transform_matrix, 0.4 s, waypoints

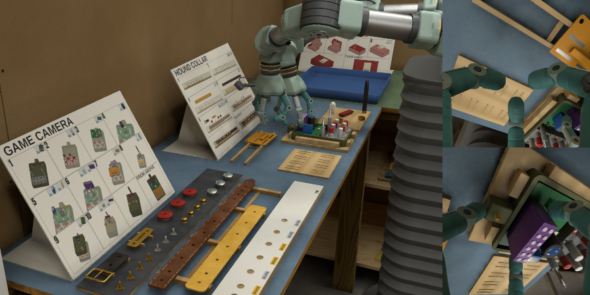R 522 -7 59, -25 2 -97, -97 3 25, 76, tips 0 -44 146, 40 22 147, -42 23 146. L 560 185 112, 0 0 -100, 86 -51 0, 27, tips 0 22 133, 18 -10 132, -18 -11 133. Base. Camera 70 1642 663, 37 -85 -38, -92 -40 0
right matrix: -0.029 -0.967 -0.254 0.522 -1.000 0.026 0.015 -0.007 -0.008 0.254 -0.967 0.059; gripper: 0.076; thumb: 0.000 -0.044 0.146; index: 0.040 0.022 0.147; middle: -0.042 0.023 0.146
left matrix: 0.508 0.861 0.004 0.560 0.861 -0.508 -0.001 0.185 0.001 0.004 -1.000 0.112; gripper: 0.027; thumb: 0.000 0.022 0.133; index: 0.018 -0.010 0.132; middle: -0.018 -0.011 0.133
base: 0.000 0.000 0.000

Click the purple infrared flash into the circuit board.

right matrix: -0.027 -0.967 -0.254 0.522 -1.000 0.024 0.015 -0.008 -0.008 0.254 -0.967 0.077; index: 0.039 0.022 0.147; middle: -0.043 0.026 0.147
left matrix: 0.508 0.861 0.004 0.559 0.861 -0.508 0.000 0.185 0.002 0.003 -1.000 0.112; middle: -0.019 -0.011 0.133
